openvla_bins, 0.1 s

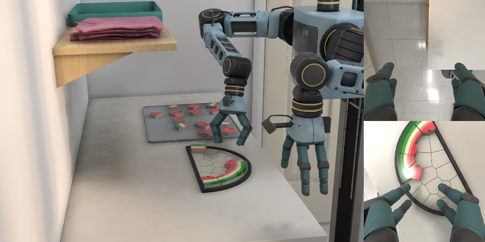R 145 57 1502, -10 100 1, -94 -9 34, 51, tips 19 -34 131, 19 34 131, -19 34 131, -19 -34 131. L 253 112 1034, 2 95 32, -12 -32 94, 112, tips 19 66 131, 19 -66 131, -19 -66 131, -19 66 131. Base. Camera 602, -2 -95 -32

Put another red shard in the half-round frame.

128 125 136 130 165 142 118 128 128 128 128 128 128 128 128 128 128 128 128 128 128 128 128 128 128 255 128 128 128 128 128 128 128 128 128 128 128 128 128 128 128
